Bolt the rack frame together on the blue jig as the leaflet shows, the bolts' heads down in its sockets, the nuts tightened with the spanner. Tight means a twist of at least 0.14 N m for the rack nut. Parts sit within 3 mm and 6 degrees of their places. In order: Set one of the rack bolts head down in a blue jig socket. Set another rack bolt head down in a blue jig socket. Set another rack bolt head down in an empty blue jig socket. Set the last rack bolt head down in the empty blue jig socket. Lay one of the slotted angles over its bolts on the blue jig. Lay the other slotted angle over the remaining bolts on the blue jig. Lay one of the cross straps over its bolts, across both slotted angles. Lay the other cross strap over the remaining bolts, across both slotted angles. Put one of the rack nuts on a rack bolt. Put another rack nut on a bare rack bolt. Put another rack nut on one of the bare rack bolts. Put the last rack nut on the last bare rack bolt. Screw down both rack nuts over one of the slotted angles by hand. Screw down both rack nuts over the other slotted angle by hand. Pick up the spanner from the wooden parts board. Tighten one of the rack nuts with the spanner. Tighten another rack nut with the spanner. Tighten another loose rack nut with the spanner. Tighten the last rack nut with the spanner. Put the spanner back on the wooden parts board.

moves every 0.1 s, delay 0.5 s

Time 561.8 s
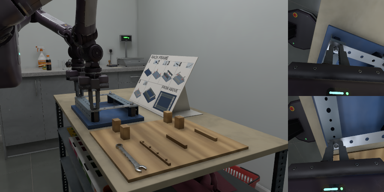C511 R454556480500600500599500514013e468442420 L423556543500600500587500550013e362450564

R498499498500556500500 L499500498500557500500
R498499499500556500500e507514498 L499500498500557500500
R498499499500556501500 L499500498500556500500
R498499499500557501500 L499500498499556500500e506493496
R498499499500557500500 L499500498499557500500
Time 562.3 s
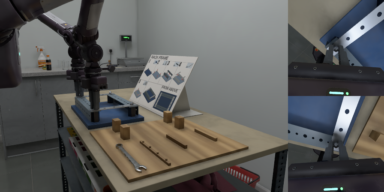C511 R454557480501600500558500419013e473450418 L423556543500600500584500446013e364445562

R498499499500556500500e504512499 L499500498500557500500e503501500
R498499499501556500500e500501500 L499500498500557500500
R498499499500557500500e500501501 L499500498500556500500e502502501
R498499499500557500500e500500502 L499500498500556500500e502503502
R499499499500556501500e500500500 L499500499499557500500e503501501
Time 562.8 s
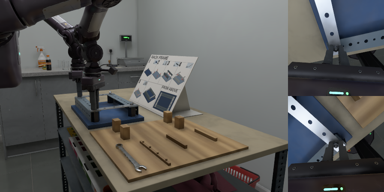C511 R454557480500600499454500411013e477459416 L423556543500600500491500400013e366440559

R499499500501556501500 L499500499499557500500e502502502
R499499499501552500500e502507499 L499500499500552500500
R499499499500532500500 L499500499501532500500
R499499499500511500500 L499500499500511500500
hold
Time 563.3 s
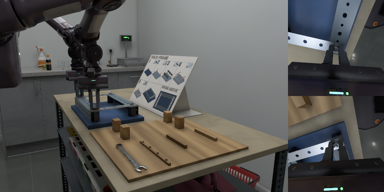C511 R454557480500600499400500499013e477459416 L423556543500600500407500463013e366441559

hold
R499499499500500500510 L499500499501499500510
R499499499500500500508 L499500499501499500508
hold
hold
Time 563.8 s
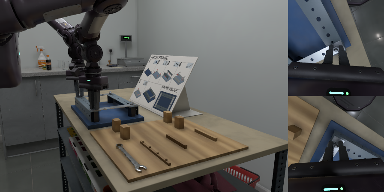C511 R454557480500600500412500548013e478461415 L423556543500600499401500513013e366440559

L500498499500500500500
hold
R500500499500496500500 L500499498500496500500
R500500499500476500500e497493503 L499499498500476500500
R500500498500455500500 L499499499500454500500
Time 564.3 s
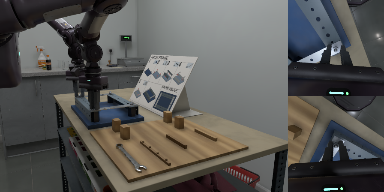C511 R454557480500600500412500548021e478461416 L423557543500600500401500512021e366440559

R499499499500445500500e495486502 L499499499500445500500e497513508
R499499499500443500500 L500499499500444500500
R500499499500443500500e493486504 L500499499500444500500
R500499498500444500500 L500499499501443500500
R499499498500444500500e493486503 L499500499501443500500
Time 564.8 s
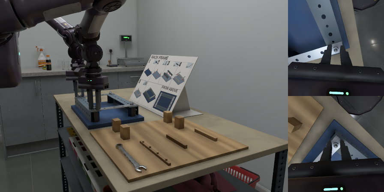C511 R454557480500600499401500514021e477458416 L423557542500600500403500476021e365442560

R500500499500444500500 L499499498500444500500
R500500499500444500500e491486505 L499499499500444500500
R499499499500443501500 L500499499500443500500
R499499499500443500500 L500499499500443500500
R500499498501444500500e489485505 L499499498501444500500e500509504
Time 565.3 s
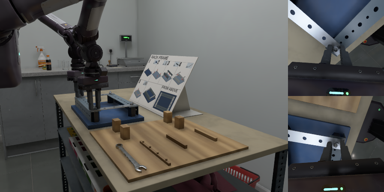C511 R454557480500600500442500418021e473450418 L423557543500600500477500403021e363448563

R500499498501444500500 L499499498501444500500
R499499499500443500500 L500500499500443500500
R499500499500444500500e486487508 L500499499500443500500
R500499499500444500500 L499499499500444500500
R500499498500444500500 L499499499500444500500
